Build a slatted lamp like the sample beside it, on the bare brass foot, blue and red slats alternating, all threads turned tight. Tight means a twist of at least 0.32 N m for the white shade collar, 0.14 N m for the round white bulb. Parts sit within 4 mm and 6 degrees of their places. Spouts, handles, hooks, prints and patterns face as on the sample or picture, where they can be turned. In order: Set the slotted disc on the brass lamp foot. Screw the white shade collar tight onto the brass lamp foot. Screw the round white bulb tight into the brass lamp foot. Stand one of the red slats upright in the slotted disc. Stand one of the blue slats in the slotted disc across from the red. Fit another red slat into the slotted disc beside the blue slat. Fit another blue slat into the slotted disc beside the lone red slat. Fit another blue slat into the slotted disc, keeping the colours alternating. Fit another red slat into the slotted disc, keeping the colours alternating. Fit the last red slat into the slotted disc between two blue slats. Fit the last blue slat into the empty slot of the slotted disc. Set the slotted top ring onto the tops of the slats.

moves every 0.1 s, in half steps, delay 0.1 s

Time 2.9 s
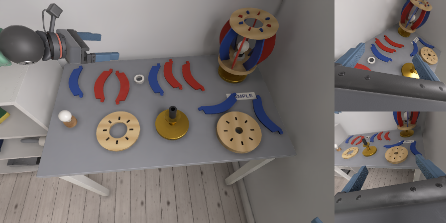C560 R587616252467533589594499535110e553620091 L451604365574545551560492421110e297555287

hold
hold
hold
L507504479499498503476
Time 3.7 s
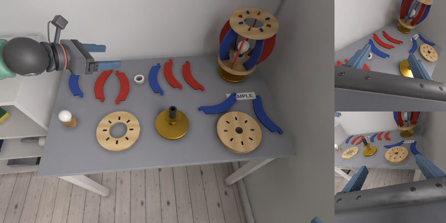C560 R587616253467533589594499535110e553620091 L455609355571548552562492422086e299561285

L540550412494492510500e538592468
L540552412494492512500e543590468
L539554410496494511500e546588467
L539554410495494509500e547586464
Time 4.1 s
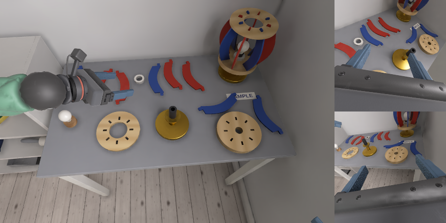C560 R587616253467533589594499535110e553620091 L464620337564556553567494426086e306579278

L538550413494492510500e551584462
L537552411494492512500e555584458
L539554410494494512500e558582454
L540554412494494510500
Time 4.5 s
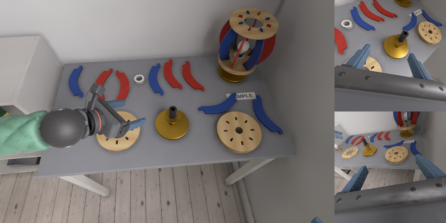C560 R587616253467533589594499535110e553620091 L472632319556562554571497430086e315597269

L538554413494492510500
L536556414494492510500
L533556422495494509500
L524546440496496506500e544546457
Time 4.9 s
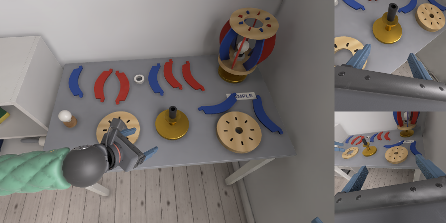C560 R587616253467533589594499535110e553620091 L480644301549568554575499434086e327612258

L514534460498496505500e531532467
L504518480499498503500e517516485
hold
hold
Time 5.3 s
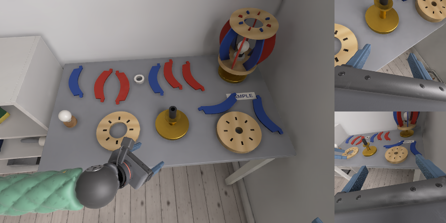C560 R588616252467533589594499535110e553620091 L483651293546570554576500436086e333619251

hold
hold
hold
L497496499
L496494500
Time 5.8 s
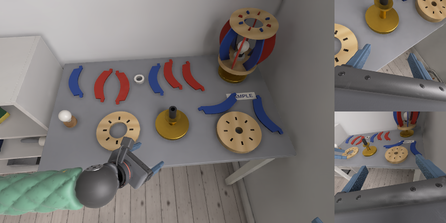C560 R587616253467533589594499535110e553621091 L483651293546570554576500435086e333619251

hold
hold
hold
R486498507504498494460 L497482490498500501500
R470500517507498488460 L502466486495500504500
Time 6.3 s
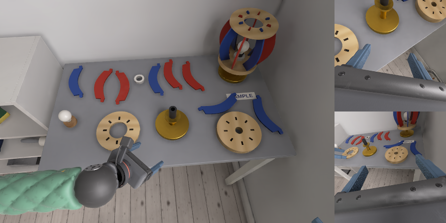C560 R587616253467533589594499535110e553621091 L483650293546570554576500435086e333619251

R454506529512496479460 L527460496491500509500
R440514538517496470500 L556466515486502511500
R434518543517494467460 L579482535483502515500e618530552
R434518543517494467468 L591498547481502516500e631528550
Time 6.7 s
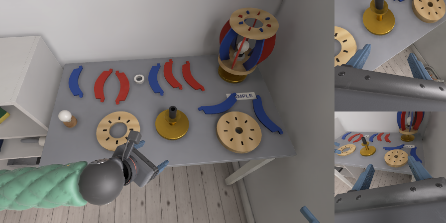C560 R579618258470530590591482537070e548624094 L489644293542576550576500435086e342621257

R436518542519494466500 L595508550481502516500e635520550
R433518541520494468500 L593510551481502516500e634510553
R432518539518494469500 L590512550481500516500e633502549
R436516537518496469500 L590510550481500516500e633494547
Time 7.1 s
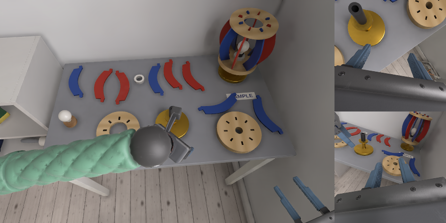C560 R565623268472525593582456536038e539629099 L509645304533587538575500434086e369626267

R448512530515496475500 L591510552481502516500e634488542
R461508521509496482500 L592510553479502517500e637482541
R480504510505498491500 L591512551481502516500e634474538
R492500502 L590512550482502518500e633466536
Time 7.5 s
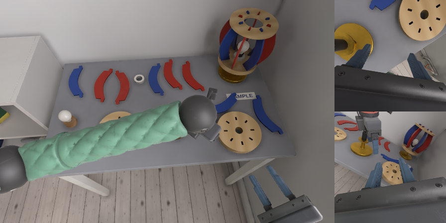C560 R555626274474520594571438533038e533632103 L529648315521595524574500433086e397623276

L589518551482502518500e635460531
L585528548481502516500
L573546540483500515500
L559560534485500514500
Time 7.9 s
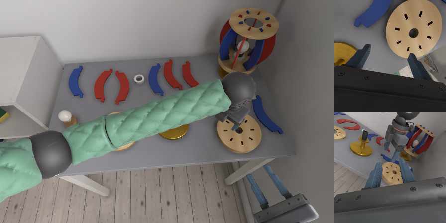C560 R554626275474519594571437533038e533632103 L549653326509599510573500432086e424616283

L535562521487502511500
L516548510492502506500
L502528504496500502500
hold
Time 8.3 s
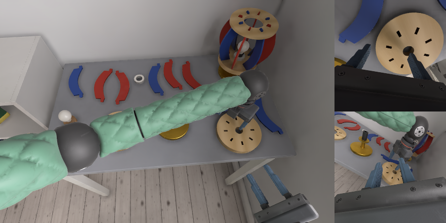C560 R554626275474520594571437533038e533632103 L558666331500600500573500432086e440609284

hold
hold
hold
hold
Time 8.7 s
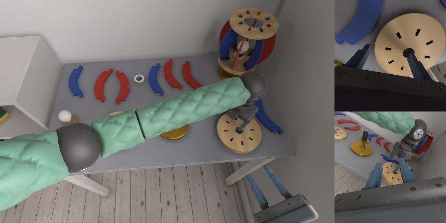C560 R554626275474519594571437533038e533632103 L558667331500600499573499432086e440609284

hold
R496496500
hold
hold
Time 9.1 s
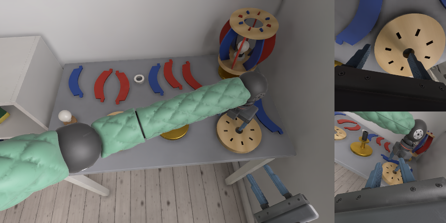C560 R554626275474519594571437533038e533632103 L558667331500600499573499432086e440609284

R497496499
hold
L497500499
L497504499
L497508499
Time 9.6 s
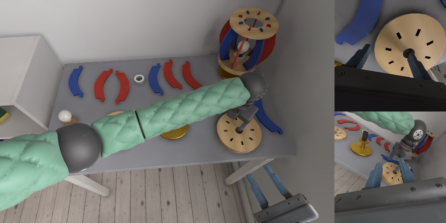C560 R554626275474519594571437533038e533632103 L558668331500600499573499432086e440609284

L498512501
L498516501
L500516500
L497516499
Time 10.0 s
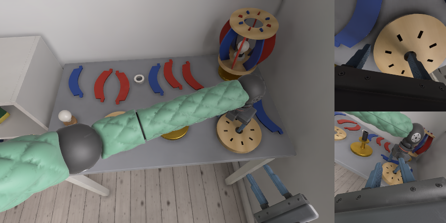C560 R554626275474519594571437533038e533632103 L558671332500600499573499432086e441609283

L497514499
L497510499
L497506499
L497502499
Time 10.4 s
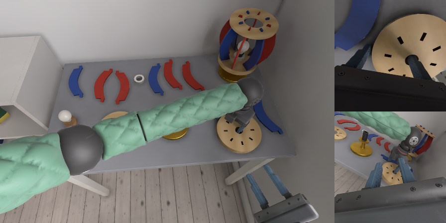C560 R554626275474519594571437533038e533632103 L558674332500600499573499432086e441609282

hold
hold
hold
L497498499503500501460
L497498499503500501460
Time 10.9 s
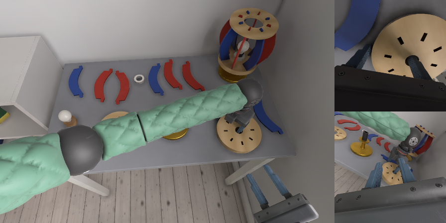C560 R554626275474519594571437533038e533632103 L558675332500600500573500432086e442610282

L497496499500500500460
L497496499500500500490
L497496499500500500490
L497496499499500498490
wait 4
R488500503502500495500 L497478499
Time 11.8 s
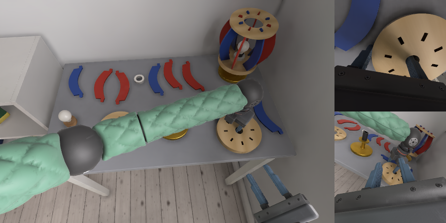C560 R554626275474519594571437533038e533632103 L558675332500600500573500432074e441610282

R478504510506498488500 L496454500
R463508520509496482500 L494422501e503490512
R455510526512496479500 L489402501498502501500e501488515
R450512531514496478500 L483392502500504500500e497486521
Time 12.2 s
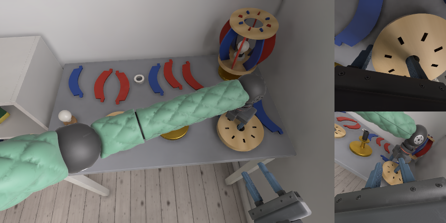C560 R550627277473518595565431531038e531633104 L558667332500600500573500432074e440609284

R449514531513496476500 L475394503500504500500e481474540
R449512531513496476500 L461398507e459456571
R449514529513496476500 L445408511497504499500e438442592
R448514530515496475500 L424432512497504499500e418448584
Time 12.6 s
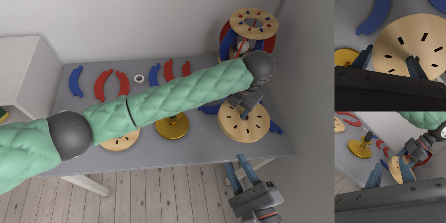C560 R540630284473513596552418526038e528635108 L553646332500600501571501430074e433605292

R449512531515496475500 L409452513497504499500e407452574
R450512531513496476500 L400472513e404470550
R449514529513496476500 L392480516498502501500e403486529
R452512530513496476500 L393486514500504500500e402478527
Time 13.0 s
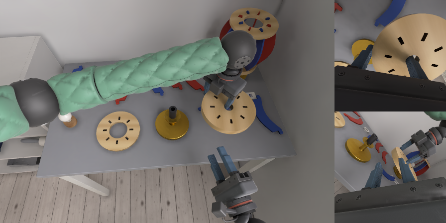C560 R529634291473508596535408518038e526637113 L535635335500600501569500428074e412596308

R453512531513496476500 L394486515500504500500e397464534
R453512531513496476500 L393488518498504501500
R454514533513496476500 L394496515497504499500
R457510536513496476500 L404512513
